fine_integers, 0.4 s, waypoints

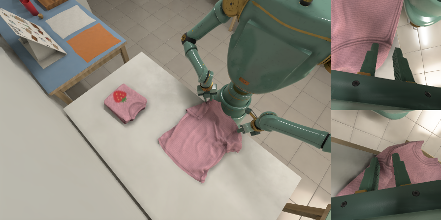R 278 -99 41, -10 29 -95, -61 74 28, 24. L 308 168 44, 5 -21 -98, -86 48 -15, 26. Base. Camera 807 65 948, -28 -31 -91, -70 71 -2
27781,-9934,4054,-10177,29295,4785,2362,30779,16784,4408,15340,-26577,3180,2617,0,0,0

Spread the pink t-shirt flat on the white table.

27970,-11272,10577,-13730,27704,3742,3057,30547,17703,11045,16835,-25688,3163,3016,-14,2,-1
